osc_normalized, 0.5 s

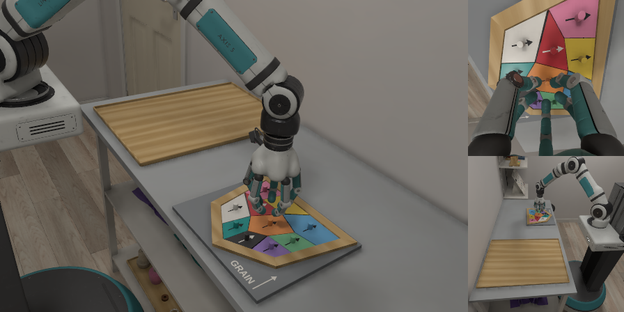R 448 -460 75, 1 0 -100, 44 -90 0, 33, tips 0 -25 146, 23 -7 146, 14 19 146, -14 19 146, -23 -8 146. Base. Camera -70 -1023 641, 51 70 -51, 83 -56 6

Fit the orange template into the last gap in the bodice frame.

[-0.310, 0.323, 0.483, 0.000, 0.000, 0.000, 0.33, 0.000, -0.034, 0.005, 0.036, -0.016, 0.002, 0.021, 0.032, 0.002, -0.021, 0.033, 0.002, -0.035, -0.009, 0.002, 0.000, 0.000, 0.000]
